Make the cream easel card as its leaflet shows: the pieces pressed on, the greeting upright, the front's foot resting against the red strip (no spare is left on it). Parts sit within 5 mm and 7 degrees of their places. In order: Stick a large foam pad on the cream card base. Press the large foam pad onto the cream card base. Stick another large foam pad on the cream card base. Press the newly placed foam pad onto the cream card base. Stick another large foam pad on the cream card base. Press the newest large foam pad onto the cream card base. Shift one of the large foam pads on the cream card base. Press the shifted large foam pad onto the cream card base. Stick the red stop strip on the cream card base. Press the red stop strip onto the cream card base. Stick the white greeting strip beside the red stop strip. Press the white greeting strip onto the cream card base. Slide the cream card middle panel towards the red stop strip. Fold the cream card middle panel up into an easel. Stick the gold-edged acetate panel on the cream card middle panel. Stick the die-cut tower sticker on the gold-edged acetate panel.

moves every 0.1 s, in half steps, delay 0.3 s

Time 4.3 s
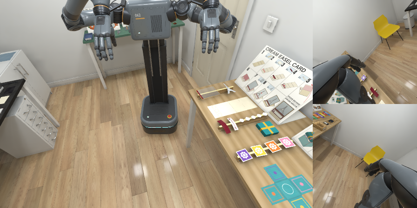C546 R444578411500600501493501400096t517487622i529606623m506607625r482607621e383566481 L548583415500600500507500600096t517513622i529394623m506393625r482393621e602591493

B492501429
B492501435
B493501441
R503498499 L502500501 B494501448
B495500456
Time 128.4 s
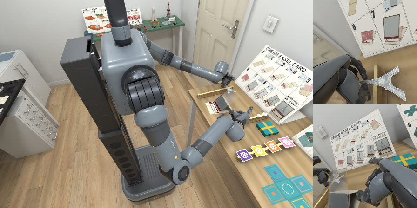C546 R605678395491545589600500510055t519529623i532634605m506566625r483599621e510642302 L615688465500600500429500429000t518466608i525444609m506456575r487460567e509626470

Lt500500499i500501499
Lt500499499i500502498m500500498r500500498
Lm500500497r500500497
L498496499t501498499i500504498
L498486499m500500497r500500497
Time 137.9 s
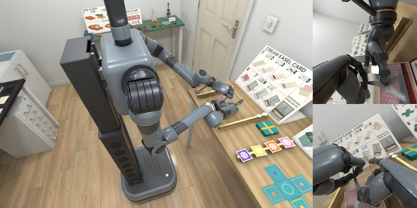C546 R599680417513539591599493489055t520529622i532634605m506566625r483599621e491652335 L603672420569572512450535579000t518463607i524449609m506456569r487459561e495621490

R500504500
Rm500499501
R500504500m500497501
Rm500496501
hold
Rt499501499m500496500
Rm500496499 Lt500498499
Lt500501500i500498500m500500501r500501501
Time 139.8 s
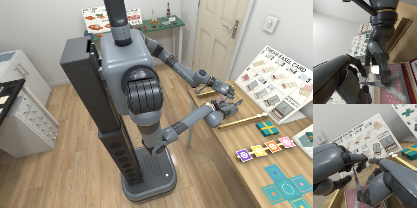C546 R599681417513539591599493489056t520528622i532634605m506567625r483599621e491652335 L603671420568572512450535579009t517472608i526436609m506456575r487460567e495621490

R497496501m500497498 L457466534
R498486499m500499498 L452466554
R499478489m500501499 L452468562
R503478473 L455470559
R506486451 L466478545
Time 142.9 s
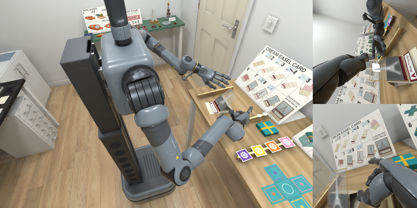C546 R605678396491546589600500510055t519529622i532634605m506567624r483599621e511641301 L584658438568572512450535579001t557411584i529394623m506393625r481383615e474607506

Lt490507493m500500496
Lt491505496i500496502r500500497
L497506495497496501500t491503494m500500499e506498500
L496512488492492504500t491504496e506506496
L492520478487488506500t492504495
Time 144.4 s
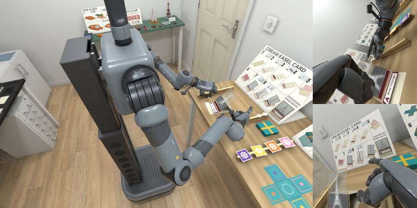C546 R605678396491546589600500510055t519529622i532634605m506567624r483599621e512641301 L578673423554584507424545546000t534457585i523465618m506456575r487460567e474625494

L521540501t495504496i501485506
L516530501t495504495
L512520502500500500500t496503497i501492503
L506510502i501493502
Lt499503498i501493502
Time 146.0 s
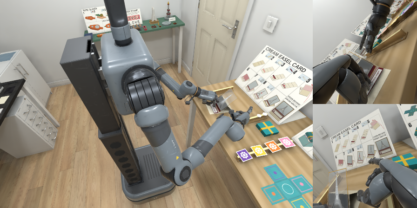C546 R605678396491546589600500510055t519529622i532634605m506567624r483599621e511641301 L583689420550587504418545535000t525457581i524452624m506456575r487460567e475635484

hold
Lt499499500i500501500
R501498498
R499488491 L500498500
R496474480 L500494500e506494506
R494454468 L500486500i500501499
R491438457 L498480499
R491430453e490470448 L485472501
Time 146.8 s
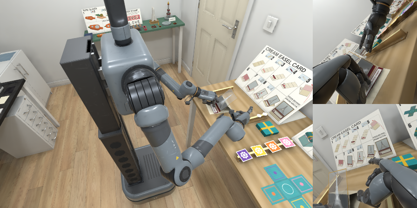C546 R605677395491546588600500510055t519529622i532634605m506567624r483599621e511641301 L583689420550587504418545535000t523456581i524452624m506456575r487460567e475635484

R490434454 L471460505i500499500
R493448464 L456448519
R495464477 L446438535
R497482489 L442434552e451438559
R499494497 L443436563e444426559
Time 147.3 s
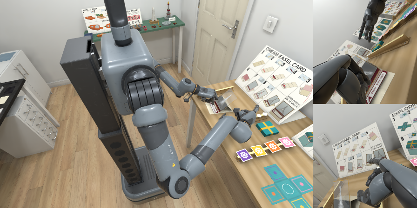C546 R603663385491546588600500510055t519529622i532634605m506567624r483599621e507636290 L581684420550587504418545535000t523457581i523453624m506456575r487460567e474632488

L449440565e442422552
L454446556e446426541
L464460543e459440528
L478474528e473456518
L489486515
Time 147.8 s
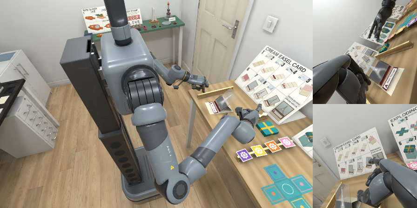C546 R602657381491546588599500510055t519529622i532634605m506567624r483599621e507633286 L565666434550587504418545535000t523457581i523453624m506456575r487460567e460615502

hold
hold
hold
hold
hold
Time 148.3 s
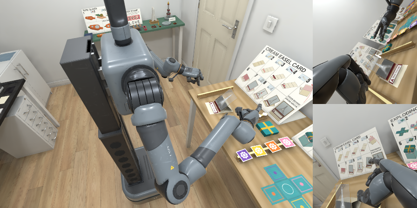C546 R602657381491546588599500510055t519529622i532634605m506567624r483599621e507633286 L560660441550587504418545535000t523457581i523453624m506456575r487460567e453605507

hold
hold
hold
hold
hold
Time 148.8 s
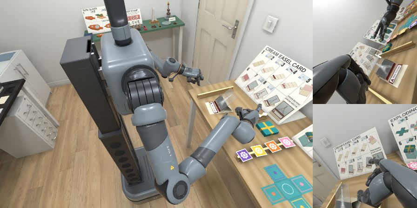C546 R602657381491546588599500510055t519529622i532634605m506567624r483599621e507633286 L560660441550587504418545535000t523457581i523453624m506456575r487460567e453605507

hold
hold
hold
hold
hold
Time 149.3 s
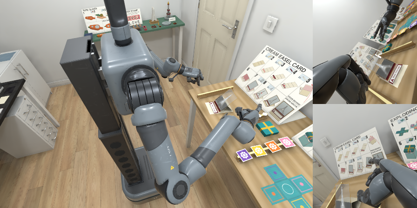C546 R602657381491546589599500510055t519529622i532634605m506567624r483599621e507633286 L560660441550587504418545535000t523457581i523453624m506456575r487460567e453605507

done
